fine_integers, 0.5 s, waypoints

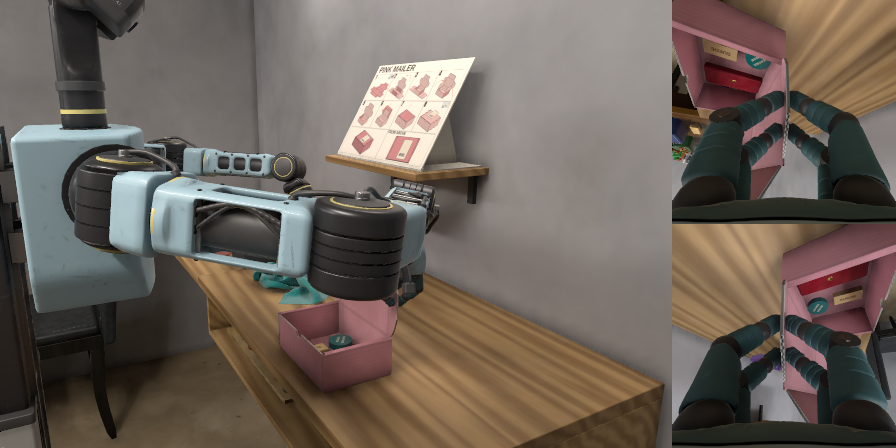R 528 -106 179, 21 48 -85, -92 38 -1, 0, tips 19 -7 131, 19 7 130, -19 7 131, -19 -7 131. L 525 153 179, 22 -48 -85, 91 41 0, 0, tips 18 9 131, 19 -6 130, -19 -7 131, -19 7 131. Base. Camera 18 -870 528, 44 86 -24, 89 -46 0
52836,-10617,17922,-14695,22007,4114,0,1861,-701,13098,1857,705,13033,-1857,707,13138,-1857,-698,13059,52455,15273,17927,14315,22238,-4105,0,1849,850,13096,1857,-571,13035,-1857,-678,13131,-1857,741,13069,0,0,0

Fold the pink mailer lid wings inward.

51060,-8964,18005,-6140,25209,2564,0,1860,146,12727,1857,-370,12545,-1857,-726,12467,-1857,585,12404,50741,13589,17897,5859,25308,-2553,31,1849,30,12767,1857,563,12465,-1857,798,12440,-1857,-484,12473,3,8,0
